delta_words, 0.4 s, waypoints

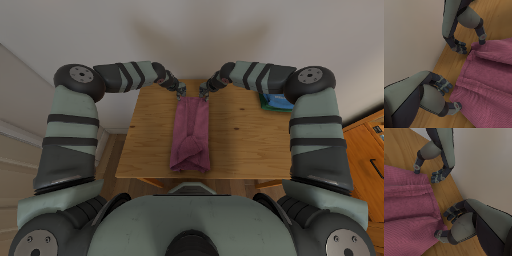R 67 534 501, 2 100 -5, -40 5 92, 33, tips 12 16 105, 18 62 105, 4 63 105, -11 63 102. L -59 536 508, -1 100 -5, -43 -5 -90, 34, tips 12 -16 105, 18 -63 106, 3 -63 106, -11 -63 102. Base. Head 0 60. Camera 563, 0 87 49, 100 0 0

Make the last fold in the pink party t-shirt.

R right 1 down 12 near 1 close 1t500499500i500500500m500500500r500499500 L right 1 down 11 near 2 open 1t500500500i500501500m500500500r500500500 B500500500
